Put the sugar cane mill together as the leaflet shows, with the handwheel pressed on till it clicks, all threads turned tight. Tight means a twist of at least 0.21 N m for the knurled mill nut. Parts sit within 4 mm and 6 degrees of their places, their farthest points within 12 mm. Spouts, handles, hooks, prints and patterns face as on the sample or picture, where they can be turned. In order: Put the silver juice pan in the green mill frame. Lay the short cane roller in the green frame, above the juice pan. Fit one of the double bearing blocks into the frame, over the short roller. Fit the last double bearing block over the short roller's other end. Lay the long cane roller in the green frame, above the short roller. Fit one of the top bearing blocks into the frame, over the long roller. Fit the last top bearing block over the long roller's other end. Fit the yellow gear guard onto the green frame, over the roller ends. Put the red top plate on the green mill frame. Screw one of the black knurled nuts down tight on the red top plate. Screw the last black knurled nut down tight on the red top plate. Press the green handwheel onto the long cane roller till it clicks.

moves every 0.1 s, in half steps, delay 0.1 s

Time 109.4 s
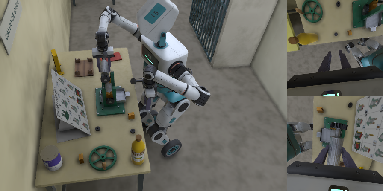C547 R448800572500600501401500484052e450740647 L516797497500600500483500598033e584758484

R507530493e496510493
R502518499e496506500
R500506500e497504502
R499502503e498502501
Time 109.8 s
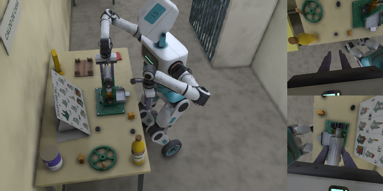C547 R451807568500600500401500484052e449742643 L516797497500600500483500598033e584758484

Re499500503
hold
R502490499
hold
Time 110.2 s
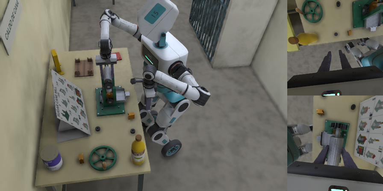C547 R451809568500600500401500484052e449742644 L516797497500600500483500599033e584758484

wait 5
R503490501
hold
hold
R501490502
hold
R501494502
R503502501
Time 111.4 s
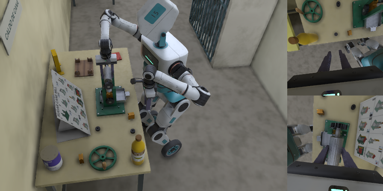C547 R451809568500600500401500484052e449742644 L516797497500600500483500598033e584758484

R503514501
R501528502
R501540502
R501546502e491514501
